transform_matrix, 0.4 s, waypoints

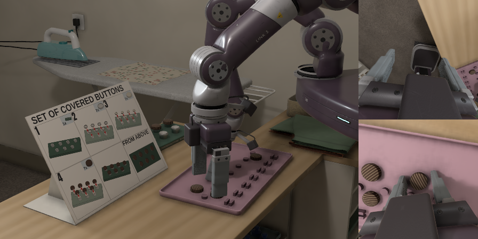R 317 -317 801, 25 -13 -96, -47 -88 -1, 51. L 535 191 1039, 0 0 -100, 0 -100 0, 94. Base. Camera 910 1104 1503, -31 -89 -33, -95 33 0
right matrix: 0.845 -0.473 0.250 0.317 -0.456 -0.881 -0.125 -0.317 0.279 -0.008 -0.960 0.801; gripper: 0.051
left matrix: 1.000 0.000 -0.002 0.535 0.000 -1.000 0.000 0.191 -0.002 0.000 -1.000 1.039; gripper: 0.094
base: 0.000 0.000 0.000

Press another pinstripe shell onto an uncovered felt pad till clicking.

right matrix: 0.845 -0.473 0.249 0.317 -0.456 -0.881 -0.125 -0.317 0.279 -0.008 -0.960 0.801; gripper: 0.027
left matrix: 1.000 0.000 -0.001 0.535 0.000 -1.000 0.000 0.191 -0.001 0.000 -1.000 1.040
base: 0.000 0.000 0.001
